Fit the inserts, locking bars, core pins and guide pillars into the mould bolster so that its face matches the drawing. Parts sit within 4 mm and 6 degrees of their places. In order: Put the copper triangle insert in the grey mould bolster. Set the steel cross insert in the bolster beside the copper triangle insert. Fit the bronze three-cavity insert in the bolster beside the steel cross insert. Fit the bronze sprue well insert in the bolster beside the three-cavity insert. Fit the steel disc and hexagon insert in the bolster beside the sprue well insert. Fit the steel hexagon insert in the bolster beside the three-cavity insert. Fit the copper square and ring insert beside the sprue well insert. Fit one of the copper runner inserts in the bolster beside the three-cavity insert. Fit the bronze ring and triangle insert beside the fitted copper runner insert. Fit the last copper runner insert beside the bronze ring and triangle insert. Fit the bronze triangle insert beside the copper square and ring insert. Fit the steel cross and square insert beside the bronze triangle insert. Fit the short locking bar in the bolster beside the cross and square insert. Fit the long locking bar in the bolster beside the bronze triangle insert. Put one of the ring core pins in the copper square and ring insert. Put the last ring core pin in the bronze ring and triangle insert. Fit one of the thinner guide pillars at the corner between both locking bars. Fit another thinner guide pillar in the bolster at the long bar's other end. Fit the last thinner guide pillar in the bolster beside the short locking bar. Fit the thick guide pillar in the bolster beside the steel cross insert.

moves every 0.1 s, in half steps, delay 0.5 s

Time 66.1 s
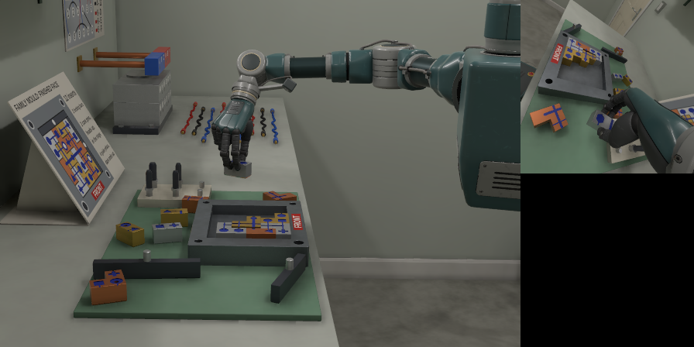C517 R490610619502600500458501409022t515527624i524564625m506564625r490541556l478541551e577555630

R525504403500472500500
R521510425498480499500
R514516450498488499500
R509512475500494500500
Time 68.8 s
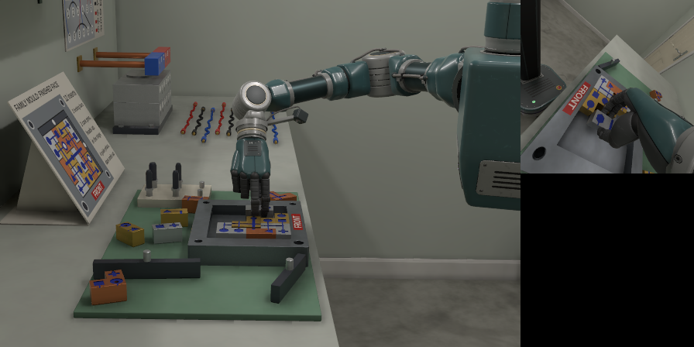C517 R502621575503600501500501400022t515527624i524564625m506564625r490543556l478541551e571559627

R500498500483502502500t500499500i500503500m500503500
R501498504466502503500t500498499i500503500m500504500
R501500511456502502500t500497499i500504500m500505500
R500500508456500502500e513528499
R500500492470500502500t500499500r500499502l500499502e502514499
R503500474t500501500r500498506l501498505
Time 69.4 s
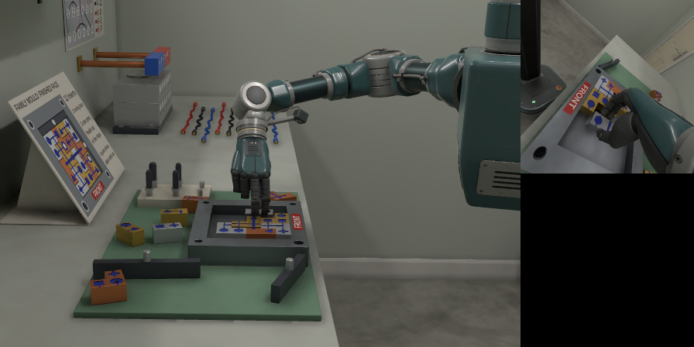C517 R502621575503600500500500400026t515524625i524565625m506564625r490543556l478541551e572560628

R505498468t500502501r500499505l500499504
R506498471t500504500r500499503l500500503
R504500476t500504500r500500502l500500502
R505500481t501505500r500500502
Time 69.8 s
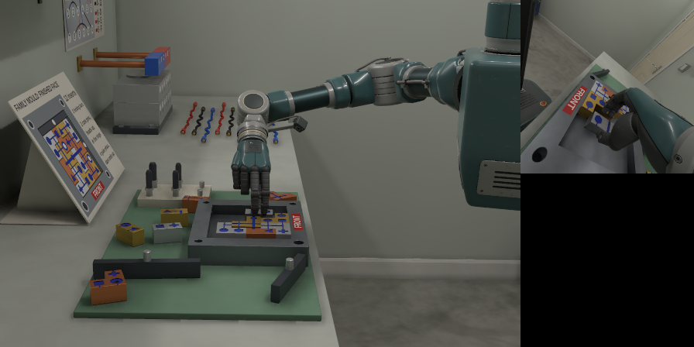C517 R502621576502596474499474404033t515521624i524569626m506569625r490543556l478541551e575564628

Rt501506500r500500502
Rl501500501
R499498502t501508499r500499501
R499498510
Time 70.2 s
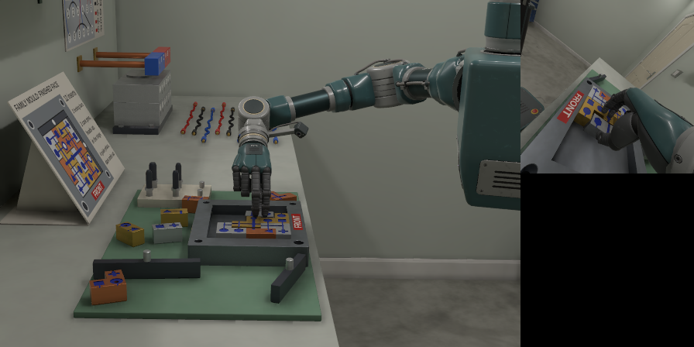C517 R502621571501595469499469405035t515520625i524570626m506570625r490541561l478540555e575565628

Rt501507499
Rt501504499
Rt500501500
Rt500499500
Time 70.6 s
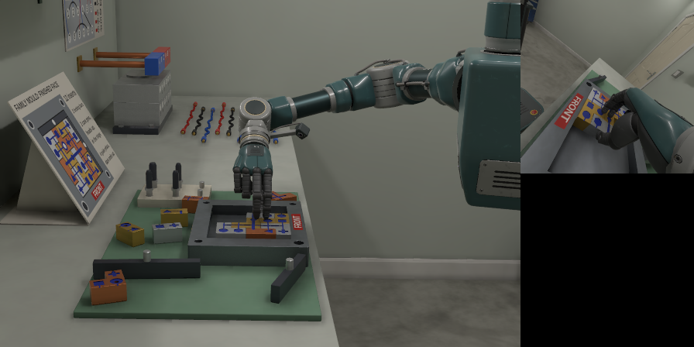C517 R502621569501595469499469405035t514520625i524570626m506570625r490541563l478540557e575565628

R501498498
Rt500499500
Rt500498500
Rm501500500r500500501l500499501
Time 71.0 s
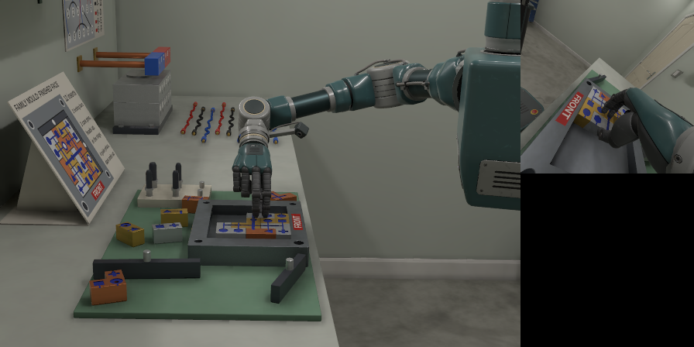C517 R502621571501595469499469405029t515526624i524570626m506570625r490540564l479540558e575565628

R501496498t500496500i500502500m501502500r500500502
R499478496500502500500t500492500i500508500m501508500l500500501
R494460486502506499500t500487500i500513500m500513500l500500501
R471458461506518493500t500483500i500517500m500517500r500500501
R445472435509530490500t500484500i500515500m500516500e456486486
R429486418509538490500e445482481
R426494413511540491500
R428498414511542491500
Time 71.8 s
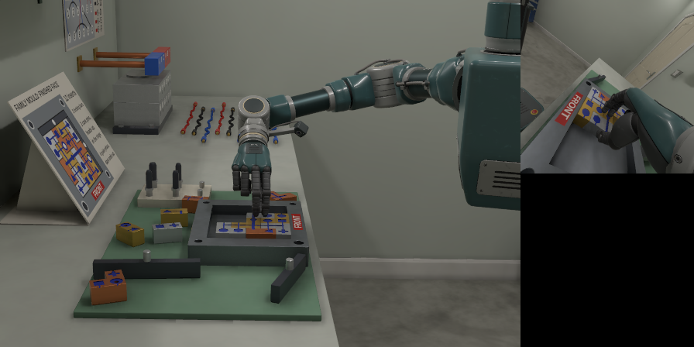C517 R501618571501595469498469405040t515519624i524574626m507574625r490540565l479539559e575564628

R428498414511542491500
R428498414512542493500e427462457
R426498413512542495500e421450447
R426498415512544495500
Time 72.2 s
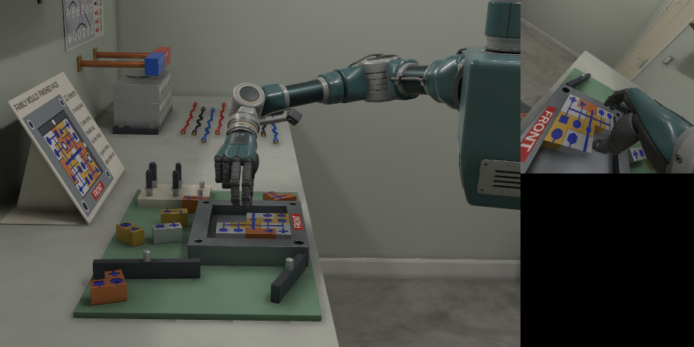C517 R492613560501596474480474405073t515503624i524591626m507591625r490540566l478539559e567561626

R426500415512544495500
R426498415511544497500
R426500415511544497500e422440393
R426500415513544497500e429442381
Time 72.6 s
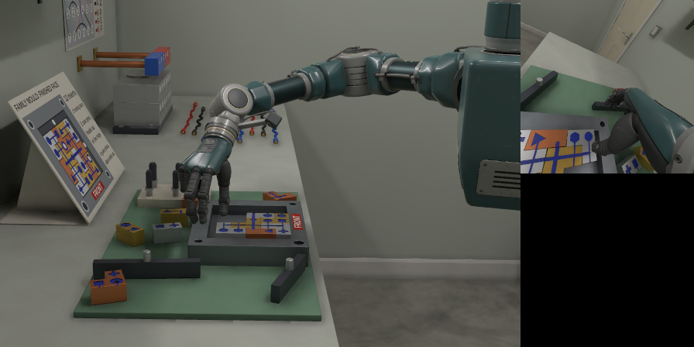C517 R477613543502598481452484414076t515501624i524592626m507593625r490540566l478539559e553556618

R426500415513542499500e435464374
R427508418512542501500e444506381
R433520426510538501500e451526383
R453534445508528500500e469534410
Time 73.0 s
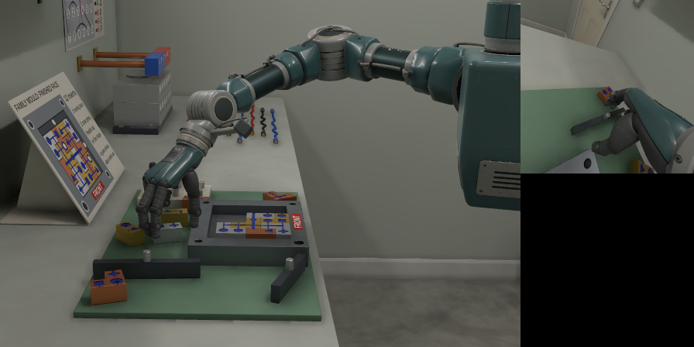C517 R461613526501599489428493431076t515501624i524592626m507593625r490540566l478539559e536544602

R473538470506516502500e481530441
R492528490
hold
R502500499
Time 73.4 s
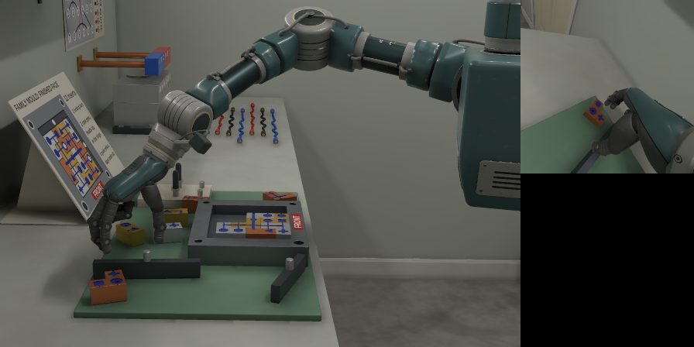C517 R446613509501600496411499455076t515501624i524592626m507593625r490540566l478539559e523537578

hold
hold
R502500499500502500500
R502502501t500503500i500498500m500497500
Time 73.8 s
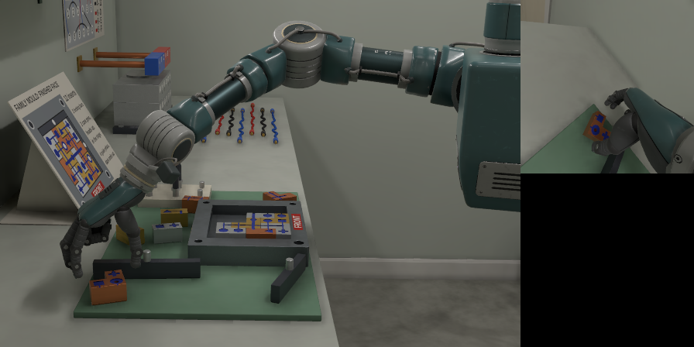C517 R439620502501600500405501467076t515501624i524592626m507593625r490540566l478539559e519542565

R502516501t500505500i500496500m500495500
R502532501t500505500
R502538499500502500500t500505500i500496500m500495500
R501532498t500505500i500496500m500495500
R501520498t500505500i500496500m500495500
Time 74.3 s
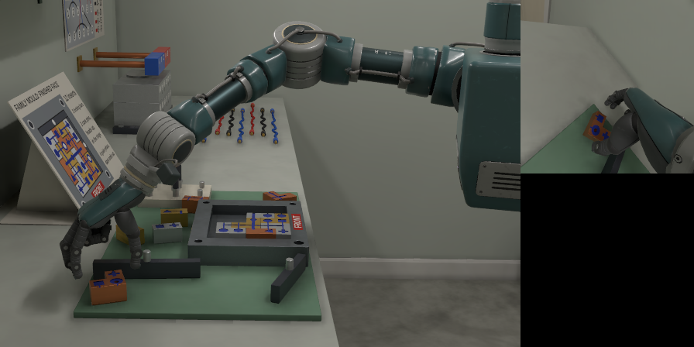C517 R439620502500600500405500468076t515501624i524592626m507593625r490540566l478539559e518542565

Rt500504500i500496500m500495500
Rt500504500i500496500m500495500
Rt500504500i500496500m500495500
Rt500499500i500495500m500495500
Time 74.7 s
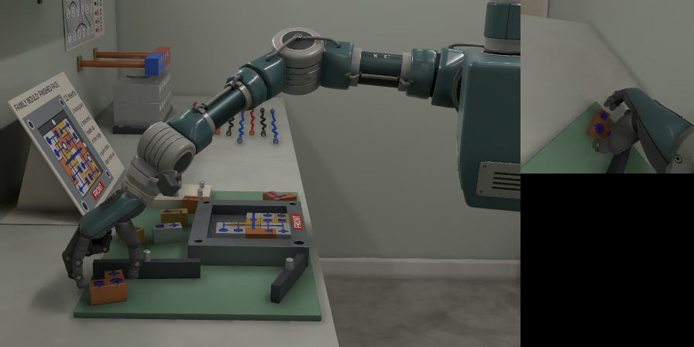C517 R439625502500600500405500469067t515506624i524588626m507588625r490540566l478539559e518546564

Ri500495500m499500500
Ri500495500m500501500
Rt500508499i500498499m500497499
Rt501521498i499491499m500490498r500500498l500501498
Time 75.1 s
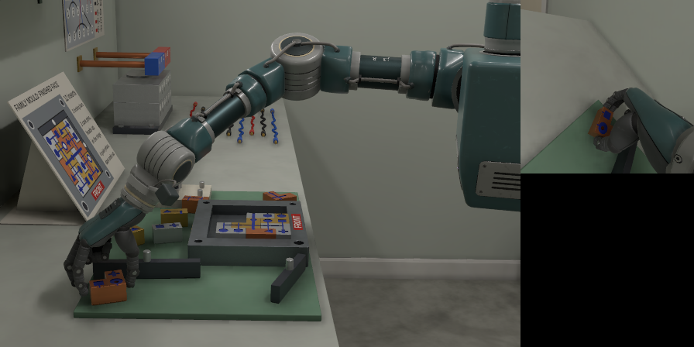C517 R439628502500600500405500469056t515511624i524583626m507581625r490540566l478539559e518548564

Rt502533493i498485497m500484496r500500497l501500497
Rt503535492i498482496m499483495l501501497
Rt503535491i498481496m499482495r500500497l501501498
Rr500500497l501501498
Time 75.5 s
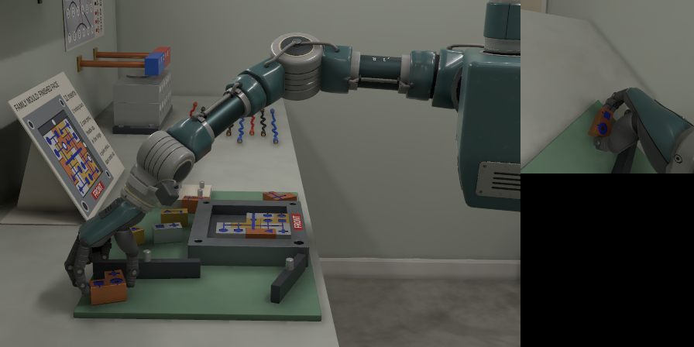C517 R439628502500600500405500469055t515510624i524578626m506580625r490540566l478539559e518548564

Rl500500498
Rr500500497l500500498
hold
R504500499t502535491m500482495r500501497l500501498
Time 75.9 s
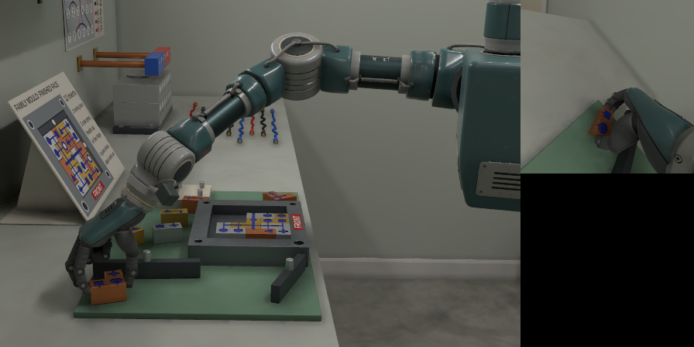C517 R439628502500600500405500469050t515513624i524578625m506578625r490540563l479540556e518548564

R506500500
hold
Rr499501498l500501498
hold
hold
